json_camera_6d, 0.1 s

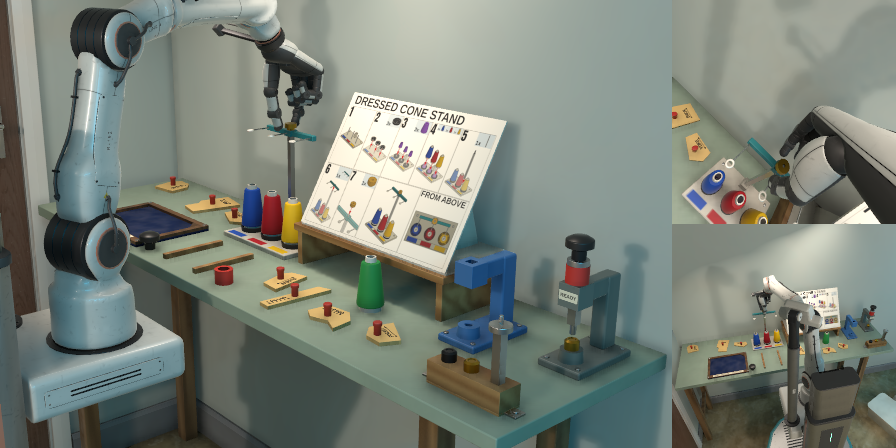R -108 -235 2150, 0 96 28, 61 -22 76, 23, tips 21 33 176, 22 93 177, 9 61 105, -14 57 94, -30 56 84. Base. Camera 1490, 0 -96 -30
{"arm": {"position": [-0.108, -0.235, 2.150], "rotation": [-0.791, -0.175, 0.586, 0.612, -0.221, 0.759], "gripper": 0.023, "thumb": [0.021, 0.033, 0.176], "index": [0.022, 0.093, 0.177], "middle": [0.009, 0.061, 0.105], "ring": [-0.014, 0.057, 0.094], "little": [-0.030, 0.056, 0.084]}, "base": [0.000, 0.000, 0.000]}

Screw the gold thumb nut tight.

{"arm": {"position": [-0.105, -0.233, 2.148], "rotation": [-0.901, -0.127, 0.415, 0.434, -0.260, 0.862], "gripper": 0.026, "thumb": [0.021, 0.033, 0.176], "index": [0.021, 0.100, 0.178], "middle": [0.009, 0.061, 0.105], "ring": [-0.014, 0.057, 0.093], "little": [-0.030, 0.056, 0.084]}, "base": [0.000, 0.000, 0.000]}
